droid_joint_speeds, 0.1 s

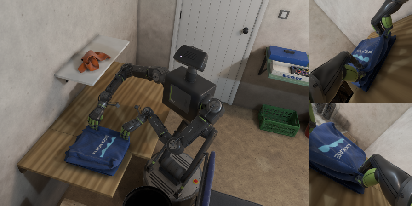R joints 8 72 -23 107 68 -23 -4, 499 -347 76, 36 11 -93, 83 41 37, 1, tips 15 32 124, 21 48 125, 4 48 126, -13 48 122, -28 49 109. L joints 52 -7 -91 99 -7 -97 84, 403 -175 72, 38 -8 -92, -91 17 -39, 1, tips 17 -36 125, 21 -51 126, 9 -52 126, -13 -48 122, -28 -49 110. Torso joints 411. Base. Camera 1115 698 1327, -57 -51 -65, -71 70 7

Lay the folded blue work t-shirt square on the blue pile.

[-0.16, 0.19, -0.01, 0.04, 0.23, 0.21, -0.14, 1.00, 0.000, 0.000, 0.000, 0.000, 0.000, 0.000, 0.000, 0.000, 0.000, 0.000, 0.000, 0.000, 0.000, 0.000, 0.000, -0.01, -0.02, 0.00, 0.01, -0.01, -0.03, 0.00, 1.00, 0.000, 0.000, 0.000, 0.000, 0.000, 0.000, 0.000, 0.000, 0.000, 0.000, 0.000, 0.000, 0.000, 0.000, 0.000, 0.000, 0.000, 0.000, 0.00]
